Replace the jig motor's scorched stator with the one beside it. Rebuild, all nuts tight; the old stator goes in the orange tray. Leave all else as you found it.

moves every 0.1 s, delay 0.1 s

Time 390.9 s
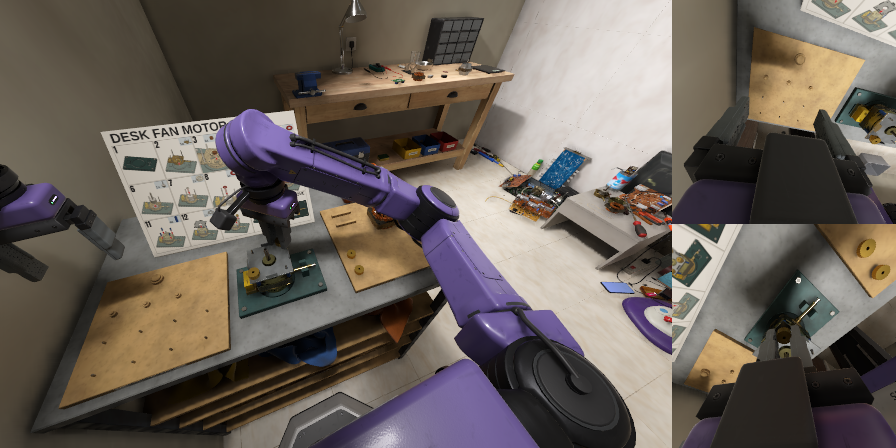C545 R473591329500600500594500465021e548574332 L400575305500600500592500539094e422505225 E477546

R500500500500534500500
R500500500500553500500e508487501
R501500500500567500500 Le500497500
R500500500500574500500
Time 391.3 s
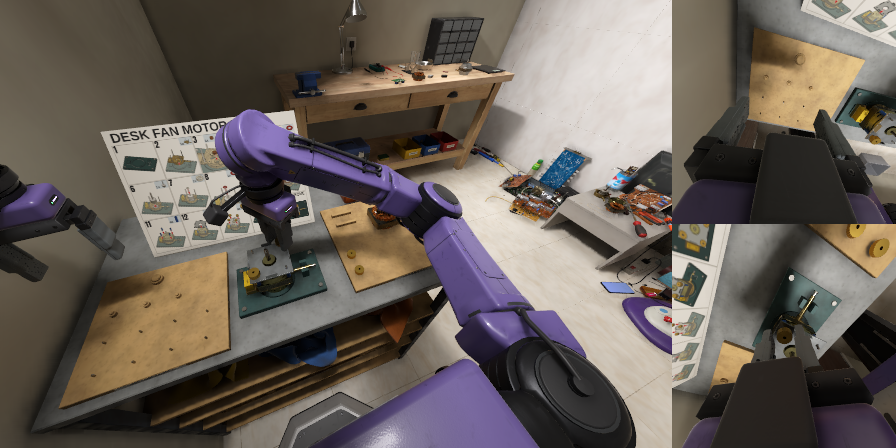C545 R473592329500600500580499440031e549572332 L400575305500600500592500538094e423505225 E477546

R500500500501576500500
R500499501501577500500
R500499500501577501500e511469496
R500499500500577501500
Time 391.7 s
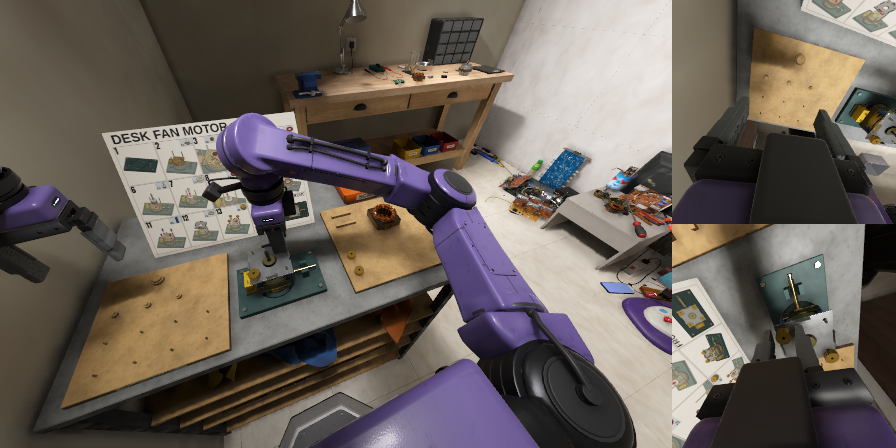C545 R473592328501600500522500402031e553563332 L400576305500600500592500538094e422505225 E477546

R500500500500577501500e508472494
R500500500500577500500
R500500500500577500500e506470491
R500499500500577500500
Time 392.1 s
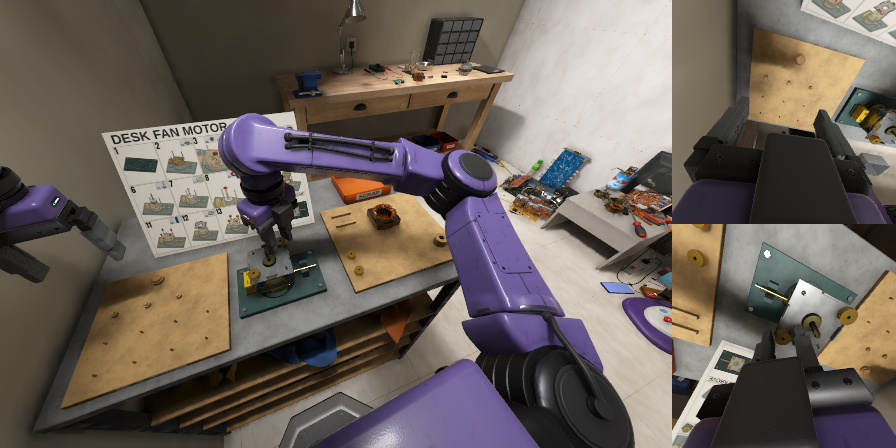C545 R473592328500600500433500425031e555554330 L400576305500600500592500538094e422505225 E477546

R500499500500578500500e504470489
R500499501500578500500
R500499500500577500500e502470486
R500500500500577500500
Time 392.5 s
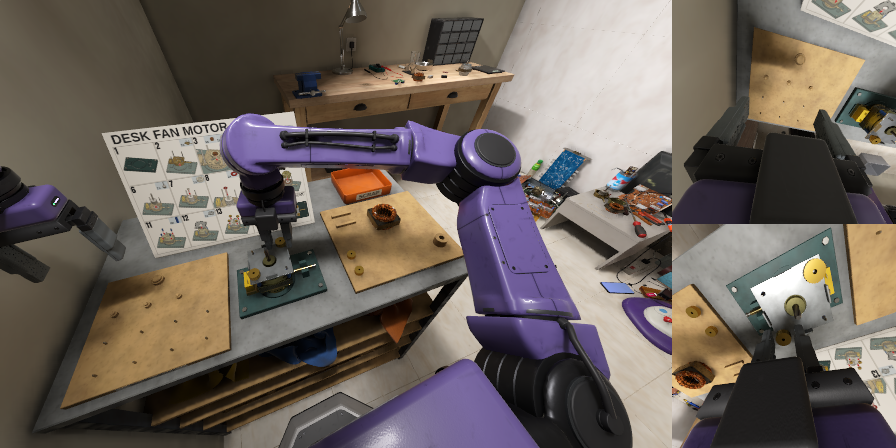C545 R473592329500600500400500500031e557544327 L400576305500600500592500538094e422505225 E477546

R500500500501577500500e500471484
R500500500500577500500
R501499500500577500500
R501499500500578500500e496471479
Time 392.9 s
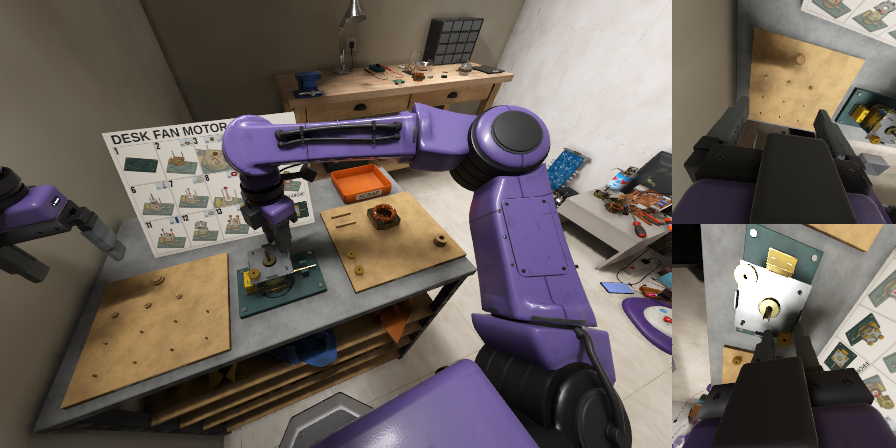C545 R473592328500600500426500567031e557535322 L400576305500600500592500539094e422505225 E477546

R500499500500578500500
R500499500500578500500
R500500501500577500500e491473474
R500499501500577500500
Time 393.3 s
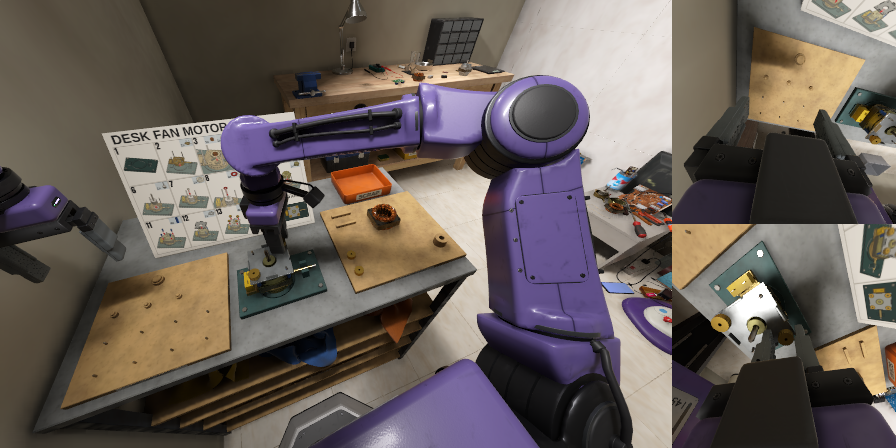C545 R473592328500600500512500599031e555525314 L400576305500600500592500538094e422505225 E477546

R500500501500577500500e488476472
R500499500500577500500
R500500500500577500500e484478468
R500499500500577500500
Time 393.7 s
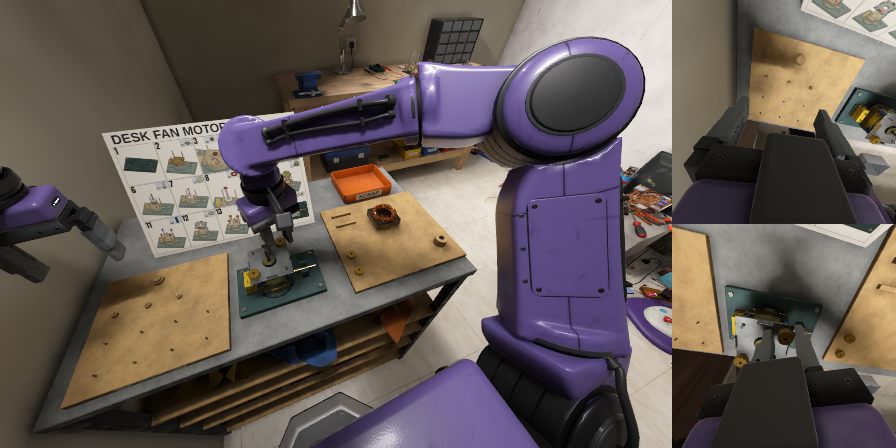C545 R473592329500600500575500566031e551517306 L400576305500600500592500539094e422505225 E477546

R501499500500578500500e481482466
R501499501501574500500
R500499501501554500500
R500500500500531500500
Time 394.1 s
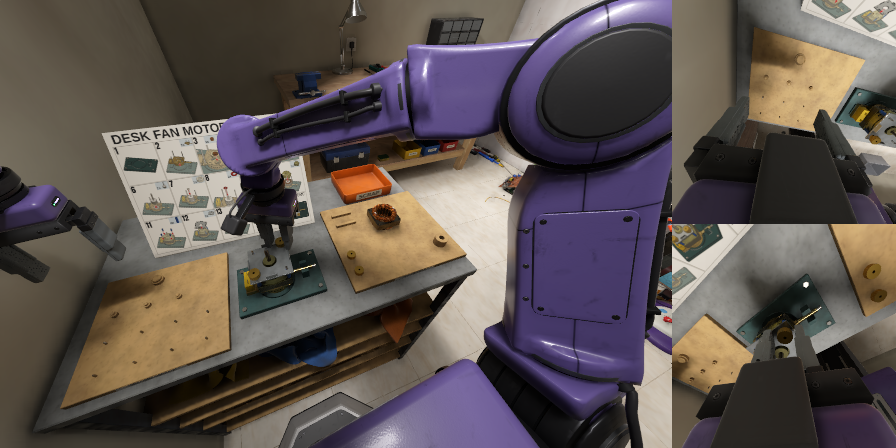C545 R473592329500600500597500477031e545511295 L400576305500600500592500538094e422505225 E477546

R500500500500513500500
hold
hold
hold
